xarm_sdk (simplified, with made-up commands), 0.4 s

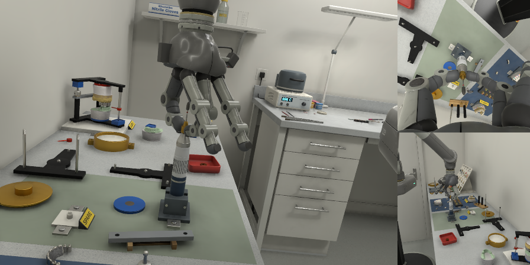R 478 -32 1025, -4 3 -100, -79 61 5, 11, tips 0 -21 158, 30 125 157, 0 13 160, -30 125 157. Camera 293 502 1181, 28 -92 -26, -94 -32 13
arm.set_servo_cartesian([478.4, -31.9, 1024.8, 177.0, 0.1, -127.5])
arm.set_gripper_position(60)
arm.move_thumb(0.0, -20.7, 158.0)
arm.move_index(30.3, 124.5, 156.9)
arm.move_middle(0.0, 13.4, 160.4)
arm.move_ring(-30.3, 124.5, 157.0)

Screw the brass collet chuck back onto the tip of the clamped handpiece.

arm.set_servo_cartesian([479.0, -32.3, 1024.6, 177.0, 0.1, -136.0])
arm.set_gripper_position(0)
arm.move_thumb(0.0, -0.2, 147.1)
arm.move_index(30.3, 112.5, 166.4)
arm.move_middle(0.0, -13.5, 141.1)
arm.move_ring(-30.3, 112.3, 166.6)
